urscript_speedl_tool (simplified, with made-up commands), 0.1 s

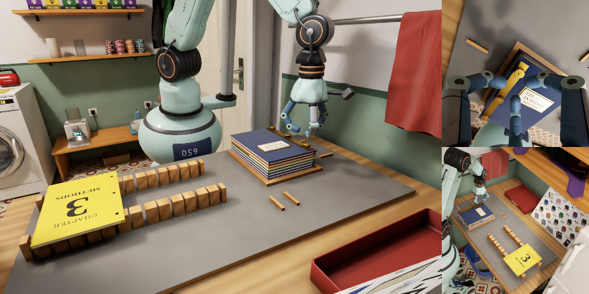R 218 255 654, 0 100 0, -89 0 -45, 30, tips 0 -23 132, 20 11 132, -20 12 132. Base. Camera 363, -2 40 92, 100 4 0

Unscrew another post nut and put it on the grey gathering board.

speedl(in_tool([0.031, -0.004, 0.000, 0.01, 0.05, 1.85]), a=5)
rq_move(200)
set_thumb([0.000, 0.000, 0.000])
set_index([0.000, 0.000, 0.000])
set_middle([0.000, 0.000, 0.000])
set_base([0.000, 0.000, 0.00])
